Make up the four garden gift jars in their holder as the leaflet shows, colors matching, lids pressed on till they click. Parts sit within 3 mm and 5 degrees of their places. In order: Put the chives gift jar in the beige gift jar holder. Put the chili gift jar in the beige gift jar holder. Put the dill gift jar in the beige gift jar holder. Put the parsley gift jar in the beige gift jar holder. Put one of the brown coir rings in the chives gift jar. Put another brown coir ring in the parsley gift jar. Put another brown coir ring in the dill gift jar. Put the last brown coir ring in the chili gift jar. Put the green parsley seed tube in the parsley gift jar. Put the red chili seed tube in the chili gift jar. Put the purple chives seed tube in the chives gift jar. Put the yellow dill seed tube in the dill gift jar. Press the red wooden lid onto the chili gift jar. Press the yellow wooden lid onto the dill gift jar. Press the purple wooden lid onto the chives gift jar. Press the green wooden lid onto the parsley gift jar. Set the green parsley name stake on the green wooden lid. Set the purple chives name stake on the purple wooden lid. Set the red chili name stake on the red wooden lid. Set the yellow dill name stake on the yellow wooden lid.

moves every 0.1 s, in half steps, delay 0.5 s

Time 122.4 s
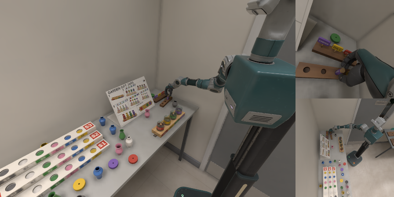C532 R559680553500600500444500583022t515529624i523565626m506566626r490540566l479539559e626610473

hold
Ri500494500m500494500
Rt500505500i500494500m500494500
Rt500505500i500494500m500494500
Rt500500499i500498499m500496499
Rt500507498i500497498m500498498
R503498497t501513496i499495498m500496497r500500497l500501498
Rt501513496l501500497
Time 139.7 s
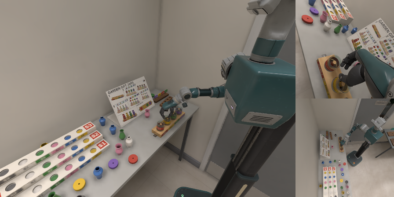C532 R541665451498600502400498502019t515530624i524564625m506564625r490540565l478540558e648613458

B512520500
B518532500
B524542500
B529550500
R497500497 B533555500
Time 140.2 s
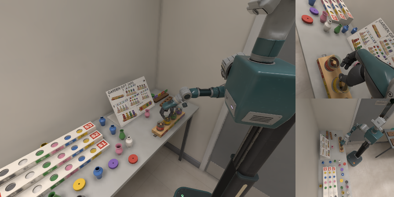C532 R541665451498600502400498502019t515530624i524564625m506564625r490540566l478539560e648613458

B535559500
B536560500
B536560500
B535558500
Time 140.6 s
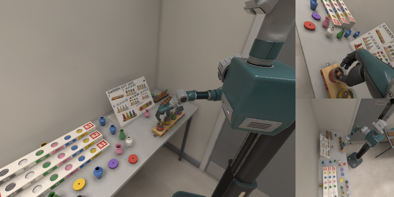C532 R531665439498600502400498502019t515530624i524564625m506564625r490540566l479539560e639613448

B532554500
B528547500
B523539500
B517529500
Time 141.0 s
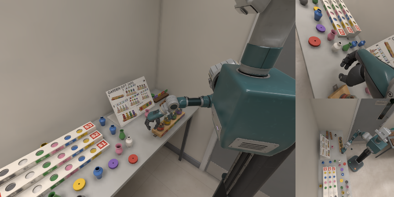C532 R512665418498600502400498502019t515530624i524564625m506564625r490540566l479539560e621613428

B511519500
hold
hold
hold
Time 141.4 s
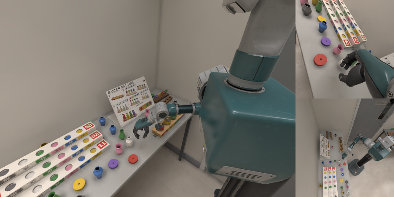C532 R495665400498600502400498502019t515530624i524564625m506564625r490540566l479539560e604612409

hold
hold
hold
hold
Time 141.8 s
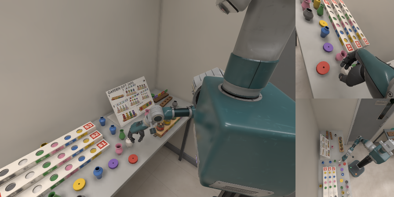C532 R490665394498600502400498502019t515530624i524564625m506564625r490540566l479539560e598612401

hold
hold
R493510483t500497500i500503500m500503500
R486522469499500498500t500491500i500509500m500509500
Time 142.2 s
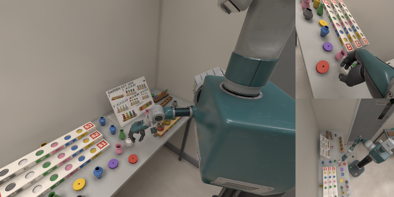C532 R491665395498600502400498502019t515530624i524564625m506564625r490540566l479539560e598613402

R479536454497500497500t500486500i500514500m500514500
R476542451497500497500t500483500i500516500m500516500
R481548462t500485500i500515500m500515500
R489548478
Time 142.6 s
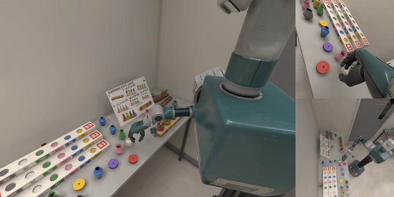C532 R491665394498600502400498502019t515530624i524564625m506564625r490540566l479539560e598613401

R497540490
R501526496
R501512497
R501504497
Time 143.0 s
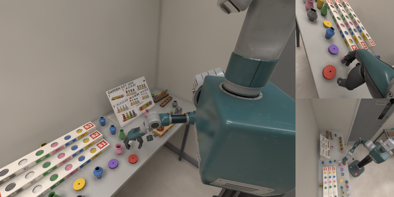C532 R487673386500600500400500502051t515514624i524580626m506580625r490540566l479539560e593619396

hold
hold
R501518496
R500536494
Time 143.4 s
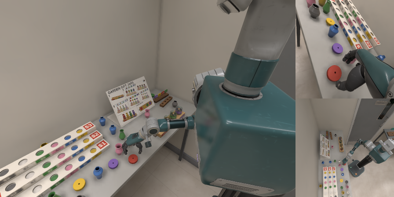C532 R486680384500600500400500502065t515507624i524587626m506587625r490540566l479539560e591622393

R499550492499500498500
R498548492
R498542494
R499530498
hold
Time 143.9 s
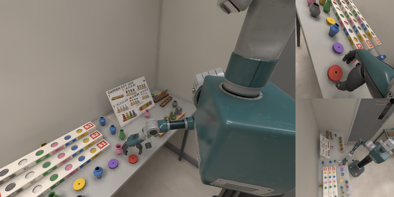C532 R486683384500600500400500502065t515507624i524587626m506587625r490540566l479539560e591623392

R501504497
hold
hold
Rt500506500i500496500m500495500
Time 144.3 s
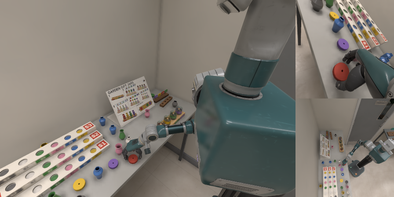C532 R486692383501600500400501502065t515507624i524587626m506587625r490540566l479539560e590625389

hold
Rt500506500i500496500m500495500
Rt500504500i500495500m500495500
Rt500504500i500495500m500495500
Rt500499500i500495500m501500500
Rt501509499i499497499m500496499
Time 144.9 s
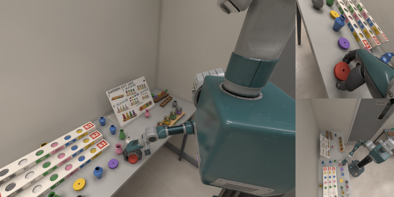C532 R486693383500600500400500502063t515508624i524586626m506586625r490540566l479539560e589625389

Rt502528495i498489498m500488497r500500498l500500498
Rt504544487i498481496m499480494r500500497l501500497
Rt504545485i498477496m499478493
R502488499t504546483i498475494m500476492r500500497l501501497
R503468501i498474494r500500497
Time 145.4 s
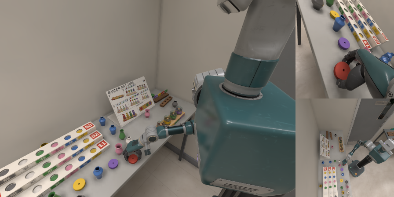C532 R486693383500600500400500502053t515512624i524580626m506580626r490540566l479539560e589625389

R513452515500498500500m500475492l500500498
R529446537500496500500r500500497l500500498
R544448559500494500500
R555452573500494500500t505545483r500501497l500501498
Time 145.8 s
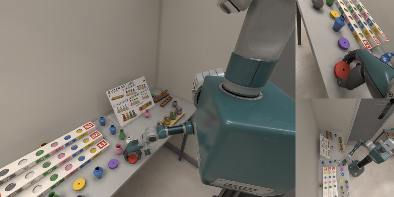C532 R486693383500600500400500502049t515516624i524580625m505579625r490540563l479539557e589625389

R564458580500494500500
R564462582500492500500
R560466577500492500500r500501499l500501499
R551472568500494500500
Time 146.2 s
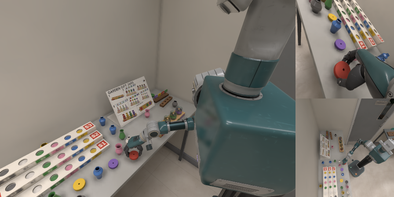C532 R488685387500600500400500501048t514516624i525580625m506579625r490540560l479540554e593621394

R540480552e511418541
R527488538499498498500r499501499l500501499e503442528
R516492522e497464518
R507496508502498499500e497478511
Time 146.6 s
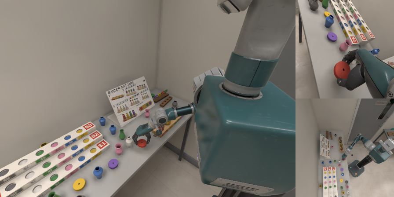C532 R500676403500600500400500496048t515516624i525580625m506579625r490541558l479541552e602601410

Re497492505
hold
hold
hold
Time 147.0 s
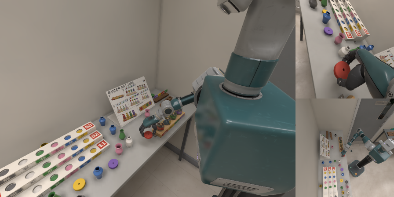C532 R509672414500600499400500493048t515516624i525580625m506579625r490542557l478542551e605584418

Re509522482
Re523548459
Re525566441
R499498498e521570434
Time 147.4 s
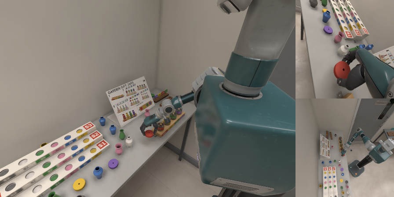C532 R510671416500600500400500492048t515516624i525580625m506579625r490542556l478542551e605582419

Re513574429
Re505576425
Re498576423
Re489576420
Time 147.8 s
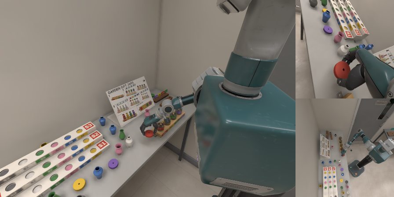C532 R510671416500600500400500493048t515516624i525580625m506579625r490542556l478542551e607587415

Rt506545482i496474494r500501499e478574419
Re469572417
Re460568420
Re456558428
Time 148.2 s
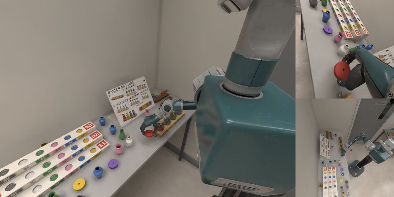C532 R510671416500600500400500492048t515516624i525580625m506579625r490542556l478542551e610602401

hold
Re487512485
hold
hold
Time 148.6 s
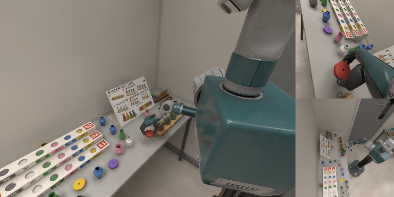C532 R510671416500600500400500492048t516516624i524580625m506579625r490543556l478542551e607617384

Rt503545483m500477492
R499498498
R509494510
R521488527500498500500
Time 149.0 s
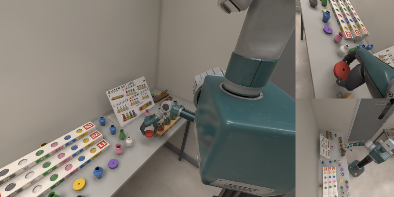C532 R510671415500600500400500492048t517516624i523580625m505579625r490543556l478542551e601624374

R537482549500496500500
R548478564500494500500
R555474573502494499500
R558472576502494499500t502545483e515472539
R555472575502494499500e510476539
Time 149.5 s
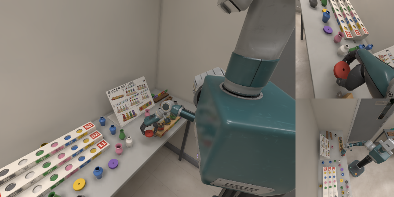C532 R510671416500600500400500492048t516516624i523580625m505579625r490543556l478542551e601624375

R552476570500494500500e506478538
R539496555
R526518536499498498500
R512530517
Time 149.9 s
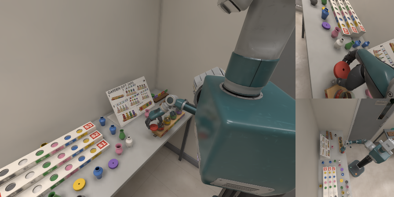C532 R519667428500600500401500489048t516516624i523580625m505579625r490543556l478542551e605619382

R504526505
R500516500
R499508498
hold
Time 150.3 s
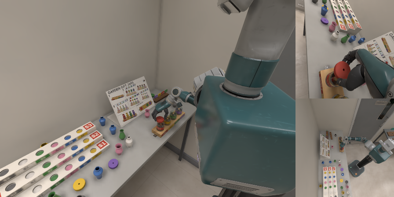C532 R530663442500600500401500485048t515516624i523580625m505579625r490543556l478542551e607615388

hold
hold
R501506496501500502500
R501512497501500504500
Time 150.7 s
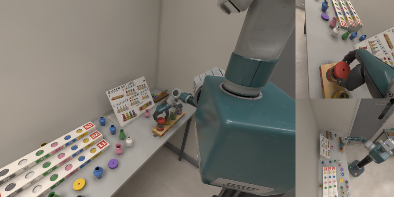C532 R531668445501600500401501485048t515516624i523580625m505579625r490543556l478542551e606615389

R501514497
R499512498
R499512498
R499516498
R499516498
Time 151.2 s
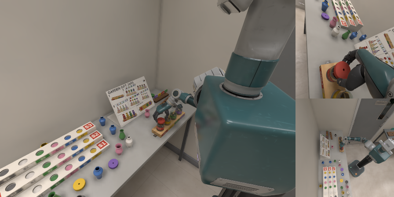C532 R531669445500600500401500485048t514516624i523580625m505579625r490543556l478542551e606616388

R499516498
R499508498
R499500498i498475495m500477493
R499490496
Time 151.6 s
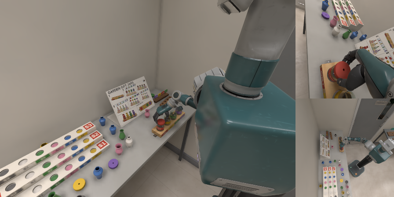C532 R532672445499600500401499485048t515516624i523580625m505579625r490543556l478542551e605617387

R501484496
R501484496
hold
R499496498
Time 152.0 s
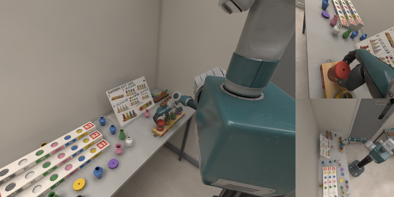C532 R532673445498600501401499485048t513516624i523579625m505578625r490543556l478542551e605617387

hold
hold
R499502498
R499506498
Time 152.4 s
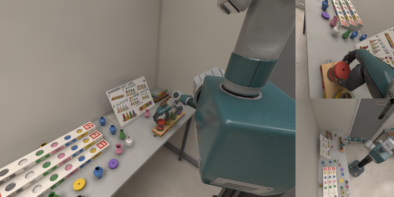C532 R532671445499600501401499485048t513516624i524579625m506579625r490543556l478542551e606616387

R500508500
R500508500t507545483
hold
hold
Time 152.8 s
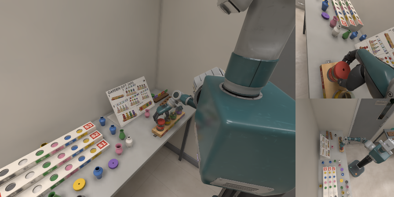C532 R532671445499600501401499485048t513516624i524579625m506579625r490543556l478542551e606616387

R499498498
hold
hold
Rt503525495i499487498m500488497
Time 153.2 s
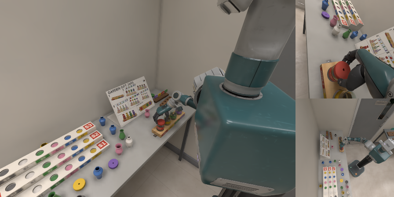C532 R532672445499600500401499485048t513516624i524579625m506579625r490543556l478542551e605617387

Rt499500500i500499500m500499500
Rt500499500i500501500m500501500
Rt500499500i500502500m500502500
Ri500502500m500502500
Rt500499500i500503500m500502500
Rt501491499i500508500m500508500r500499504l501498502
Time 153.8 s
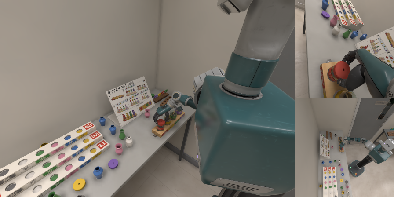C532 R532673445499600501401499485049t514515624i524580625m506579625r490543556l478542551e605617387

Rt502491500m500508500r500499503l500499502
Rt502495500i499503500m501505500r500498507l500499504
Rt501500500i499498500m501500500r500499504l500499503
R499490498t500502500m500498500l501498504
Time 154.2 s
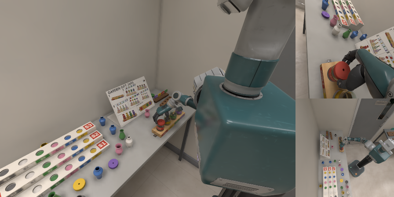C532 R532672445499600501401499485054t513513624i524582625m506581625r490543556l478542551e605617387

R499472496m500498500r500500502l501498503
R493456492r500500502l501499504
R482452483r500500502l500500502
R461464464t500501500r500500502
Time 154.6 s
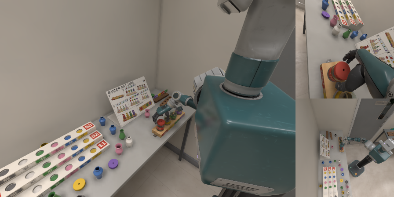C532 R532672445499600501401499485069t515505624i524589625m506589625r490541561l478541554e605617387

R438482444l500500501
R420498427
R414504421
R411506417
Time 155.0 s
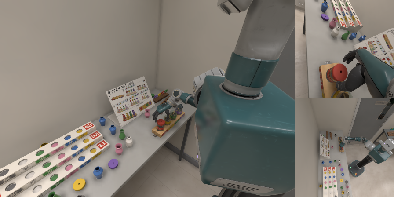C532 R531667444499600501401499485065t515507624i523587625m506587625r490541564l479539558e606616388

R411506417e456534487
R411508419e449536485
R413508419e445536486
R411506419e441534487
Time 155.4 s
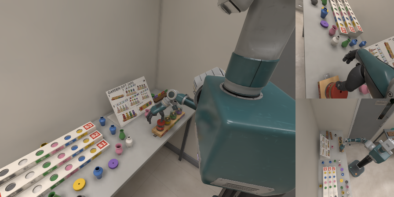C532 R518664433499600501401499485064t515507624i523587625m506587625r490541566l478539560e605617387

R412506417e436536483
R413504419e432534478
R413506419e429532474
R413506419e424528472
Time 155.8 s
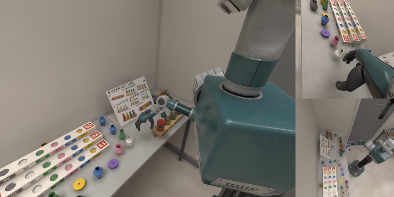C532 R501665417500600501401500485064t515507624i523587625m506587625r490541566l478539560e597624384

R413506419e423526468
R413506419e421524464
R413506419e425514482
R414506416e426508492
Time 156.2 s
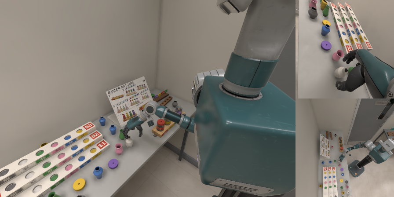C532 R483667401499600501401500485064t515507624i523587625m506587625r490541566l478539560e584631381

R415504418500498500500e427502502
R415506418e423498502
R415504418e420492507
R414506416e418488507
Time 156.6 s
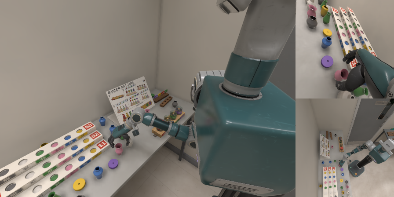C532 R465668385500600501401500485064t515507624i523587625m506587625r490541566l478539560e568636374

R414506416e414482513
R415510418498500501500e409476517
R417516419e406470515
R430528432e418468512
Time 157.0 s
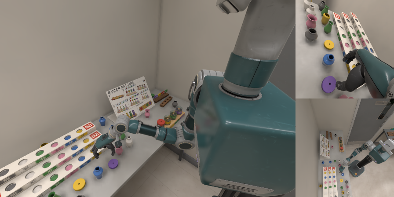C532 R447670369500600501401501484064t515507624i523587625m506587625r490541566l478539560e553637373

R451544451e441474506
R474550472e468486498
R492544488
R501528496
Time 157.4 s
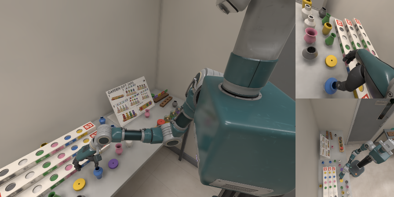C532 R429672353501600501401501484064t515507624i523587625m506587625r490541566l478539560e535634375

hold
R501502497
R501500497
hold
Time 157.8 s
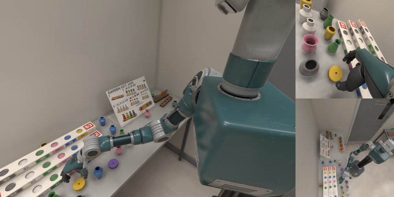C532 R420681345501600500401501484064t515507624i523587625m506587625r490541566l478539560e522629376

hold
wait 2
R504498499
hold
hold
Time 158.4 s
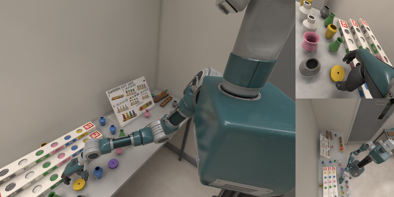C532 R420683345500600500401500484064t515507624i523587625m506587625r490541566l478539560e522629375

hold
R502524499t500499500
R500546500
R500552500
R499538498
R501522497
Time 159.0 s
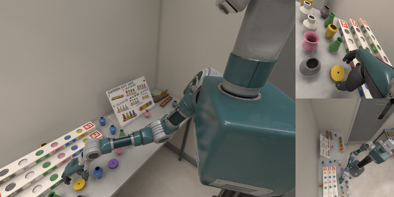C532 R420683345500600500401500484064t515507624i523587625m506587625r490541566l478539560e522629375

hold
hold
hold
Rt500506500i500495500m500495500
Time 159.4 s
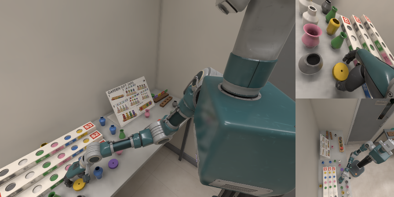C532 R420691345500600500401500484065t515507624i523587625m506587625r490541566l478539560e522629374

hold
Rt500506500i500495500m500495500
Rt500505500i500495500m500495500
Rt500504500i500495500m500495500
Rt500501500i500499500m500499500
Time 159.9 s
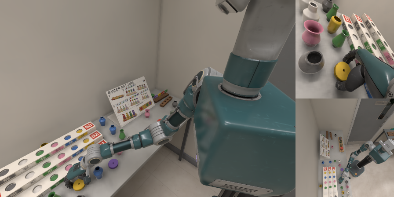C532 R420693345500600500401500484065t515507624i523586625m506586625r490541566l478539560e522629373

Rt501518498i499493499m500493498r500500499l500501499
Rt503536491i499484497m500485495r500500497l501500497
Rt504547484i498477495m499478493l501501497
Rt504545485r500500497
R501488497t505546484i498475494m499476493r500500497l501501498
R504466499l500500498
